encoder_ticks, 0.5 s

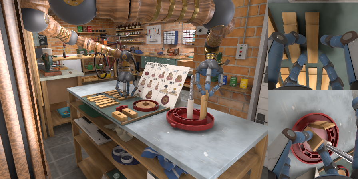R joints 27 89 -107 61 -79 103 97, 738 -281 169, -43 -22 -87, -45 89 0, 8, tips 0 -15 178, 117 0 177, 0 13 179, -116 0 177. L joints 55 82 -110 100 -103 72 1, 661 310 46, 0 0 -100, 66 -75 0, 55, tips 0 38 179, 38 0 179, 0 -37 179, -37 0 179. Torso joints 467. Base. Camera -117 -721 439, 61 74 -27, 77 -64 -2
2351,3061,828,2742,1148,3223,3150,8,0,-15,178,117,0,177,0,13,179,-116,0,177,2669,2980,796,3190,881,2864,2059,55,0,38,179,38,0,179,0,-37,179,-37,0,179,467,0,0,2048

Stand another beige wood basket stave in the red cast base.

2374,3062,832,2782,1138,3189,3171,0,0,-3,171,117,0,177,0,-4,168,-115,0,177,2665,2966,782,3179,864,2850,2061,39,0,27,179,28,0,179,0,-27,179,-27,0,179,467,0,0,2048
